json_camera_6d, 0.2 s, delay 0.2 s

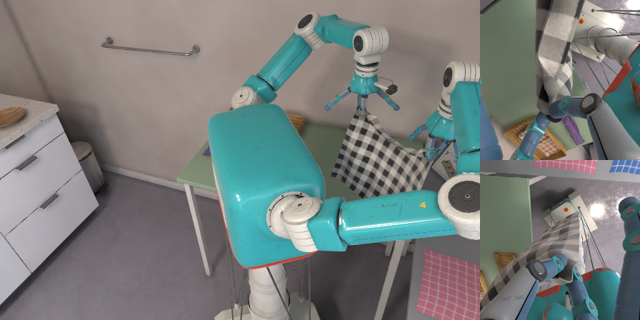R 481 -13 907, 5 74 67, -91 31 -28, 0, tips 0 1 123, 76 0 122, 0 9 128, -75 0 122. L 356 -142 1081, 8 78 62, -16 63 -76, 0, tips 0 -5 113, 99 0 106, 0 -17 119, -96 0 108. Base. Camera 1095, -9 -78 -62
{"right": {"position": [0.481, -0.013, 0.907], "rotation": [0.412, 0.596, -0.689, -0.910, 0.309, -0.277], "gripper": 0.000, "thumb": [0.000, 0.001, 0.123], "index": [0.076, 0.000, 0.122], "middle": [0.000, 0.009, 0.128], "ring": [-0.075, 0.000, 0.122]}, "left": {"position": [0.356, -0.142, 1.081], "rotation": [0.984, 0.034, -0.174, -0.157, 0.629, -0.761], "gripper": 0.000, "thumb": [0.000, -0.005, 0.113], "index": [0.099, 0.000, 0.106], "middle": [0.000, -0.017, 0.119], "ring": [-0.096, 0.000, 0.108]}, "base": [0.000, 0.000, 0.000]}

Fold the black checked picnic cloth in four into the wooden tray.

{"right": {"position": [0.480, -0.014, 0.907], "rotation": [0.412, 0.596, -0.689, -0.910, 0.310, -0.276], "gripper": 0.000, "thumb": [0.000, 0.023, 0.105], "index": [0.076, 0.000, 0.122], "middle": [0.000, -0.033, 0.095], "ring": [-0.075, 0.000, 0.122]}, "left": {"position": [0.354, -0.143, 1.081], "rotation": [0.984, 0.034, -0.175, -0.157, 0.630, -0.761], "gripper": 0.000, "thumb": [0.000, -0.008, 0.111], "index": [0.098, 0.000, 0.107], "middle": [0.000, -0.007, 0.114], "ring": [-0.096, 0.000, 0.108]}, "base": [0.058, -0.004, 0.236]}
